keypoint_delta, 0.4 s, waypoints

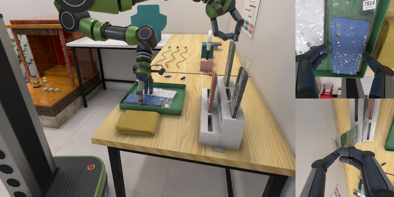R 279 138 679, 42 91 -5, -87 42 25, 0, tips 0 -15 148, 12 -6 133, -12 -6 133. L -25 369 707, 0 100 0, -28 0 -96, 88, tips 0 53 146, 12 -52 147, -12 -52 147. Base. Camera 1203, -2 47 88, 100 4 0

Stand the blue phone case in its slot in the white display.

R500507500t500520492i500489491m500489491 L499501498504500510498500488t500500500i500512500m500512500 B500500500
